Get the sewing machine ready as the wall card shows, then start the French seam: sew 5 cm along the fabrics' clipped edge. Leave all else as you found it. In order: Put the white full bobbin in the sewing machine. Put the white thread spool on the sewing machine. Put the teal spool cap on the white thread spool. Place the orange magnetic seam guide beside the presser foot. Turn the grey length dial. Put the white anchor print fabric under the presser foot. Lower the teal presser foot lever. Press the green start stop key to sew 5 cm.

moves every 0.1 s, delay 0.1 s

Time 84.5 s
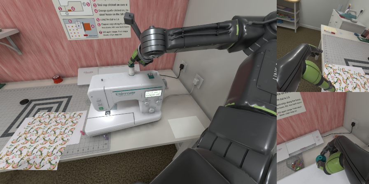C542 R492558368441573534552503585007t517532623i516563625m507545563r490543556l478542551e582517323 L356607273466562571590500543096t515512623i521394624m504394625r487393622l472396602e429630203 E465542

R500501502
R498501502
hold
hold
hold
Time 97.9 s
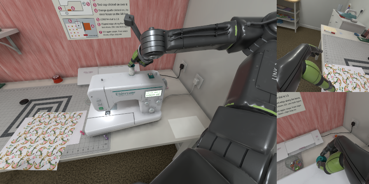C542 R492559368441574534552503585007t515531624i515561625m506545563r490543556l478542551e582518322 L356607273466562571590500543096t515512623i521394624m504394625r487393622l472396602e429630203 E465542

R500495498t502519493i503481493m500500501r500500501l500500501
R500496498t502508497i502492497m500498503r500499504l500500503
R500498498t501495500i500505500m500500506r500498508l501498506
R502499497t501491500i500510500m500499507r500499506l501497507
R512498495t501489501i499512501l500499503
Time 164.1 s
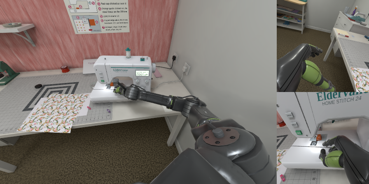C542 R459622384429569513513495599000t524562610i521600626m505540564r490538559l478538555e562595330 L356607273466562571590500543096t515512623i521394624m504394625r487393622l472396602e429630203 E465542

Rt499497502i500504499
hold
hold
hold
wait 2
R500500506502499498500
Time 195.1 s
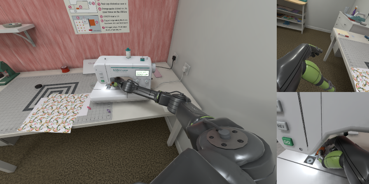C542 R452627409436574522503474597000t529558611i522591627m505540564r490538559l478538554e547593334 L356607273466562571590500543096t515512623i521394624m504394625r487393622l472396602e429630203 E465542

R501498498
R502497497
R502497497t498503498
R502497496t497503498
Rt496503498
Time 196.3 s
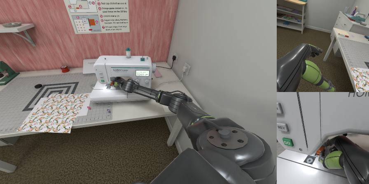C542 R453627408436574521502475597000t522555615i522596627m505540564r490538559l478538554e548592334 L357607273466562571590500543096t515512623i521394624m504394625r487393622l472396602e429630202 E465542

Rt501501500i498506498
Ri499506498
Rt502504499i501506498
Rt501500501i501506498
Rt501498502
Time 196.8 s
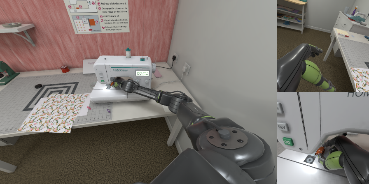C542 R453627408436574521503475597003t523551618i520599626m505540564r490538559l478538555e548593334 L357607273466562571590500543096t515512623i521394624m504394625r487393622l472396602e429630203 E465542

Rt500497502i501505499
Rt500498502
hold
Rt501501500i500498501
R501498499i500496501
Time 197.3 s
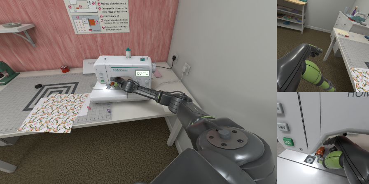C542 R453627408436574521503475597009t523548621i521605624m505540564r490538559l478538554e548593334 L357607273466562571590500543096t515512623i521394624m504394625r487393622l472396602e429630203 E465542

R503497499500502500500
R507495498500503500500
R509494490500504500500t500499500
R511492482500506500500
R512492473500507501500t500498500e517505494
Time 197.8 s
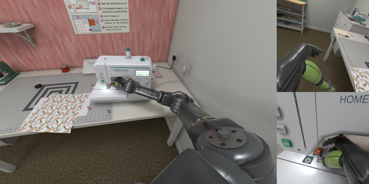C542 R455625406437574523507475597006t524549620i521601626m505540564r490538559l478538554e551593333 L357607273466562571590500543096t515512623i521394624m504394625r487393622l472396602e429630203 E465542

R512492466499507503500e518506493
R514492468498509506500e518510490
R517492473498512509500e516512488
R519492477498513511500e514511488
R518492480497513511500t500501500
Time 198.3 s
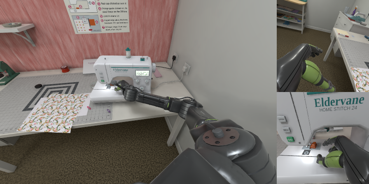C542 R463621391436569533525478594008t524548620i521601626m505540564r490538559l478538554e560598329 L357607273466562571590500543096t515512623i521394624m504394625r487393622l472396602e429630203 E465542

R517492483498513511500t500502499
R517492485499513511500
R516492487499513511500t500501500
R515492489499513511500t500500501
R514493490499514511500e499509492
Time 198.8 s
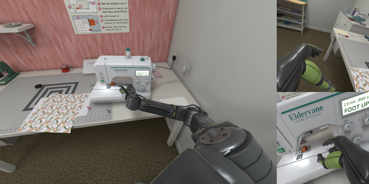C542 R472616383433557547551490585006t524550620i521601626m505540564r490538559l478538554e565604322 L356607273466562571590500543096t515512623i521394624m504394625r487393622l472396602e429630203 E465542

R513493490499514511500
R513492492500513510500t500501499
R513492493500513510500t500500499
R512492493500514510500
R511492494501514510500
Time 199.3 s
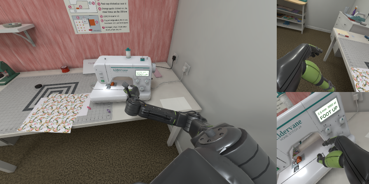C542 R480612379437544564572503569005t524550620i521601626m505540564r490538559l478538554e564609317 L356607273466562571590500543096t515512623i521394624m504394625r487393622l472396602e429630203 E465542

R510492495501513510500
R511492496500513510500e484516485
R511492496500514510500e480520480
R511493496501514510500e478519480
R511492497501514511500e477517482
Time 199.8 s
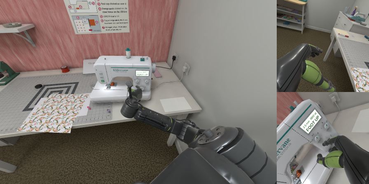C542 R487607377448532579586518548006t524549620i521601625m505540564r490538559l478538554e556618310 L356607273466562571590500543096t515512623i521394624m504394625r487393622l472396602e429630203 E465542

R511492496501514510500e475514482
R510492496501514510500e474512482
R510492497501514510500e473510483
R511492497501514510500e471508484
R510492497500513510500e472506485
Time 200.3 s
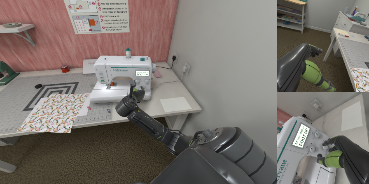C542 R493603376466522591590535525006t524549620i521601625m505540564r490538559l478538554e542625300 L356607273466562571590500543096t515512623i521394624m504394625r487393622l472396602e429630203 E465542

R508494498500511508500e479503491
R506495498501508505500
R504497499501504503500
hold
hold
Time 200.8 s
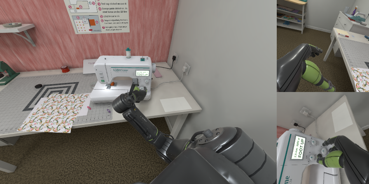C542 R497600375480518596588546510006t524549620i521601625m505540564r490538559l478538554e533627296 L357607273466562571590500543096t515512623i521394624m504394625r487393622l472396602e429630203 E465542

hold
Rt500498501i500501500m500500501
Rt498487505i500502500m500498512
Rt495465507i501503499m500510540r500500502l500500501
Rt493453505i502503499m500541557r500501503l501501503
Rt493454499i502503499m501565547r500502506
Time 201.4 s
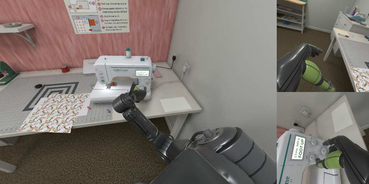C542 R497600375479518596588547510028t521528626i522602625m505540590r490538560l478538555e533627296 L356607273466562571590500543096t515512623i521394624m504394625r487393622l472396602e429630203 E465542

Rt495469496m501557522l501500502
Rt498483496l501500502
Rt499493498m500511499
Rr500501501
Rm500502500l500501501
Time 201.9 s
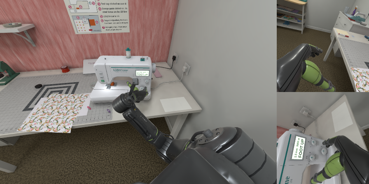C542 R497600375479518596588547510096t515488623i523605625m506605625r490540565l479538559e533627296 L357607273466562571590500543096t515512623i521394624m504394625r487393622l472396602e429630203 E465542

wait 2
R501499501t500508502i500495501m500495500
R501499503t500517502i500488501m500488500
R501500505t500516501m500488500
R501500506t500511500m500488500
R501500506t500508499i501493499m500488500
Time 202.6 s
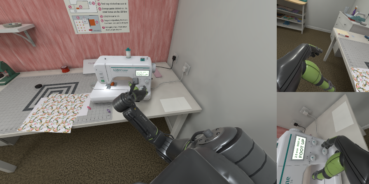C542 R497600377479518596588547510077t515502625i523593627m506596625r490540566l479539559e533626297 L357607273466562571590500543096t515512623i521394624m504394625r487393622l472396602e429630203 E465542

R500500507t500512500i500490500m500488500
R500501507501500500500t500513500i500490500m500488500
R501501507t500512500i500489500m500488500
R502500506t500502500i500489500m500495500
R501500506t500502500i500495500m500495500
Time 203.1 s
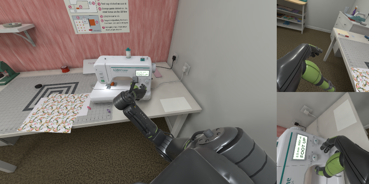C542 R497601381480517596588546510047t515518625i524581626m506578625r490540566l479539559e533626298 L357607273466562571590500543096t515512623i521394624m504394625r487393622l472396602e429630203 E465542

R500500507t500498500m500499500
R500500507501500501500t500508499i500497499m500495499r500500499l500500499
R501500507t500503500i500497500m500498500r500500501l501500500
R501500507t501509498i500494499m500495499r500500499l500500499
R501500508t500499500i500499500m500501500r500500501l500500501
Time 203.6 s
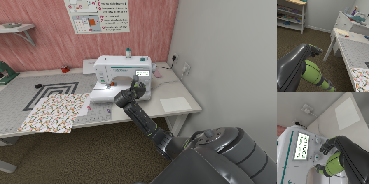C542 R497601385479516596588547511035t515523624i524573625m506572625r490540566l479539559e532625300 L357607273466562571590500543096t515512623i521394624m504394625r487393622l472396602e429630203 E465542

R501500508t500498500
R501499508
R501498508
R501499506e502497506
R501499504
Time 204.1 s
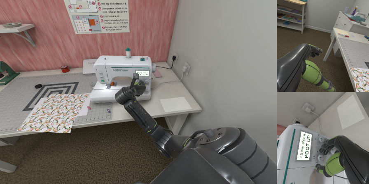C542 R497602390479516597588547511035t515522624i524572625m506573625r490540566l478539560e532624302 L357607273466562571590500543096t515512623i521394624m504394625r487393622l472396602e429630203 E465542

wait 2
Ri501502500
hold
Rt500504500i501497500m500496500
Ri500497501
Rt500504500m500496500
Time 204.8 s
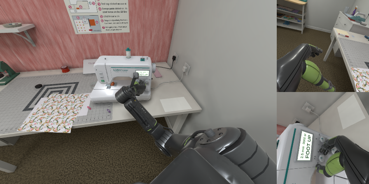C541 R498602391480517597588547510033t515523624i524571625m506571625r490540566l478539560e532623303 L357607273466562571590500543096t515512623i521394624m504394625r487393622l472396602e429630203 E465542

Rt500503500i500496500m500496500
Rt500503500i500495500m500496500
Rt500503500i500495500m500496500
R500499501t500503500i500496500m500501500
Rt500503500i500495500
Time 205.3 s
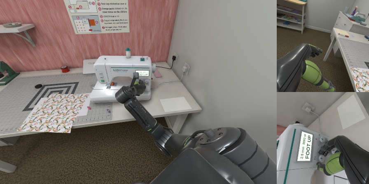C542 R498602391480517597588547510023t515528624i523565625m506567625r490540566l478539560e532623303 L356607273466562571590500543096t515512623i521394624m504394625r487393622l472396602e429630203 E465542

Rt500503500i500495500
Rt500498500i500498500
Rt500502499i500499499m500498499r500500499l500500499
Rt500508498i499496499m500495499r500500497l501500498
Rt501515496i499493498m500492498l501500497
Rt501514496i499493498m500493498r500500497
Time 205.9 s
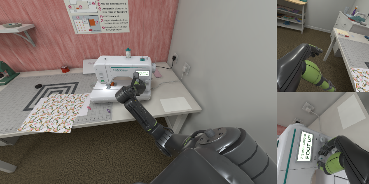C542 R498602391480517597588547510015t515534623i523561625m506566625r490540565l479539558e532623303 L356607273466562571590500543096t515512623i521394624m504394625r487393622l472396602e429630203 E465542

Rt501512496i499492497m500492497r500500497l501500497
Rr500500497
Rr500500497l500500498
Rr500500497l500500498
Rl500500498
Rr500501497l500501498
R499499500500500499500
R499499500500500492500
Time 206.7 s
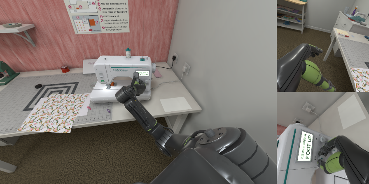C542 R498602391480517596588547510012t516536623i523559625m506566624r491540558l479540553e532623303 L356607273466562571590500543096t515512623i521394624m504394625r487393622l472396602e429630203 E465542

R499498500500500484500r499501499l500501499
R498498500500500481500
R498498500499500481500e499498503
R499498500499500481500r500501499l500501499e496500498
R499498500500500481500
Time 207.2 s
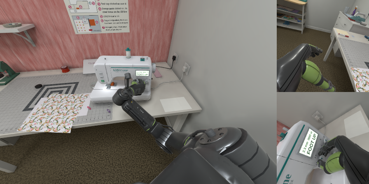C542 R497602391485523596598519510012t516536623i523559625m506566624r490542557l478541552e533622305 L356607273466562571590500543096t515512623i521394624m504394625r487393622l472396602e429630203 E465542

R499498499500500481500
R499498500499500481500
R499498500499500481500t501508498i499495499m500493498r500501499
R499498500500499481500t501507498i499496499m500494498
R499499500500499482500t501509497m500493498
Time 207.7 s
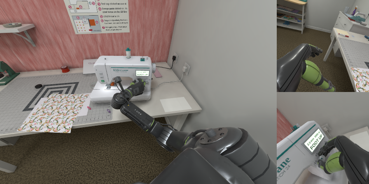C542 R497602391494528596598483511012t515535623i523559625m506566625r490543556l478542551e534621307 L357608273466562571590500543096t515512623i521394624m504394625r487393622l472396602e429630203 E465542

R499499500500500482500t502511496i499495498
R499499500500500481500t502512496m500492497
R499499500500500481500
R499498500499500482500
R500498500499500482500e510496507
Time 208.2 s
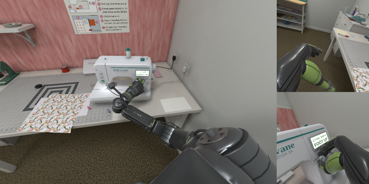C542 R497602391504529596585449512012t515535623i523558625m506565624r490543555l478542551e538620309 L357608273466562571590500543096t515512623i521394624m504394625r487393622l472396602e429630203 E465542

R500498500500499481500
R500499500500499482500
R500498500500500489500
hold
R501498500
